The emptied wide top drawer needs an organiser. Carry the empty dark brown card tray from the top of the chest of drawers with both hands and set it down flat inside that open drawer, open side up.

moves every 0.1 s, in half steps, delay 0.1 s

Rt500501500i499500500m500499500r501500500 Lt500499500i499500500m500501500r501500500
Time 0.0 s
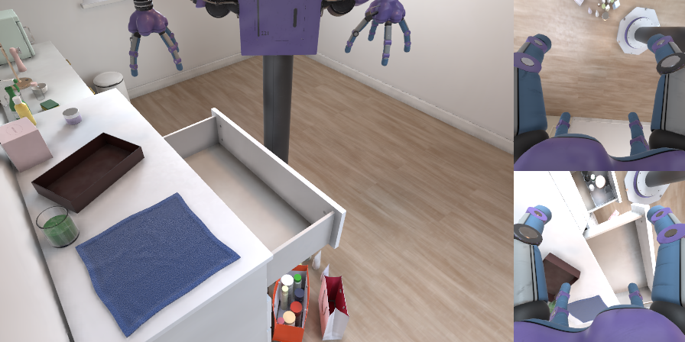C542 R405636555500600500586500449195t500390679i609500679m500609679r391500679 L611636571500600500400500501195t500610679i610500679m500390679r390500679

R498502488496498496500t500512500i488500500m500488500r512500500 L498502476496500508500t500488500i488500500m500512500r512500500
R496504470492496492500 L491504440492502522500i488500500m500512500r512500500
R491508448486494486500t500510499i489500499m500489499r510500499 L489506414488502534500t500490500i489500500m500511500r511500500
R487512434482492482500t500506499i490500499m500490499r510500499 L489508408486500538500t500494500i489500500m500511500r511500500
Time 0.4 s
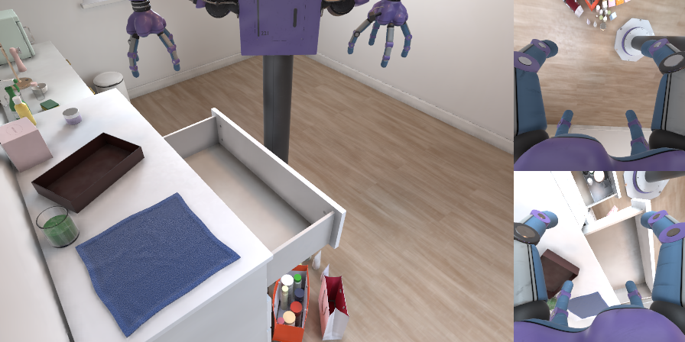C542 R404637549506600495587492452174t500403679i597500679m500597679r403500679 L609637561486599496401486503175t500597679i597500679m500403679r403500679

R489514426480492478500t500505500i489500500m500489500r511500500 L487512410484500538500t500495500i489500500m500511500r511500500
R487516424478492478500t500505500i488500500m500488500r512500500 L489516412484498538500t500495500i489500500m500511500r511500500
R489516426476494478500t500507500i487500500m500487500r513500500 L491518414484498538500t500493500i489500500m500511500r511500500
R491518426474494478500t500508500i488500500m500488500r512500500 L491520416486498538500t500492500i489500500m500511500r511500500
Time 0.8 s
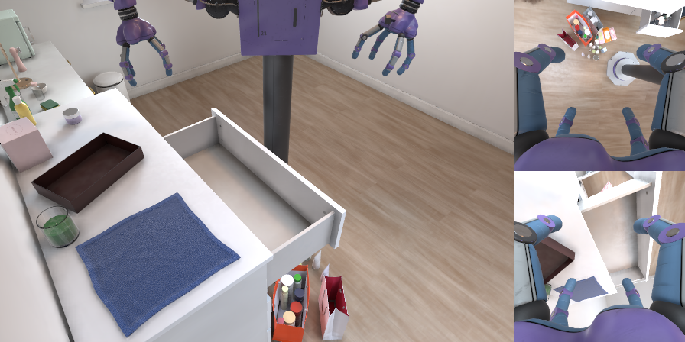C542 R402640534522596481587472460152t500410679i582500679m500582679r418500679 L606640542459590486409459505154t500590679i583500679m500417679r417500679

R489520430474496480500t500509500i488500500m500488500r512500500 L491520420486496536500t500492500i489500500m500511500r511500500
R489520432474496480500t500509500i488500500m500488500r512500500 L493522424486494534500t500491500i489500500m500511500r511500500
R491520434474498480500t500509500i488500500m500488500r512500500 L493524426484492534500t500491500i488500500m500512500r512500500
R487520436474498482500t500509500i488500500m500488500r512500500 L493526428484492536500t500491500i488500500m500512500r512500500
